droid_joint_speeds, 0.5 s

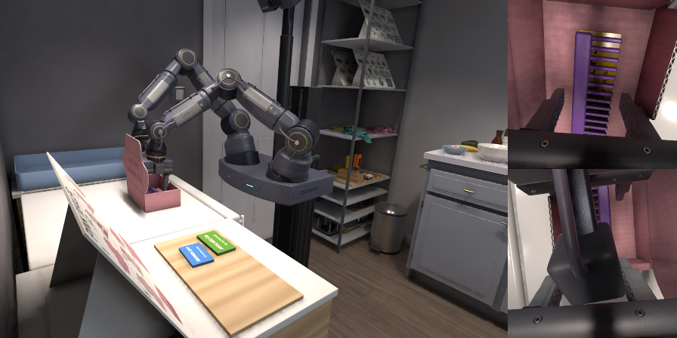R joints 8 35 0 99 0 45 -94, 483 -200 927, 3 35 -94, 100 -7 0, 60. L joints -62 77 -51 76 40 53 -83, 497 -96 879, 8 -1 -100, -99 7 -8, 65. Torso joints 545. Base. Camera 906 921 1271, -63 -73 -27, -77 64 5

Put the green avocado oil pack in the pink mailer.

[0.00, 0.00, 0.00, 0.00, 0.00, 0.00, 0.00, 0.46, -0.09, -0.23, -0.07, 0.07, -0.13, 0.16, 0.03, 0.39, 0.000, 0.000, 0.000, 0.000]
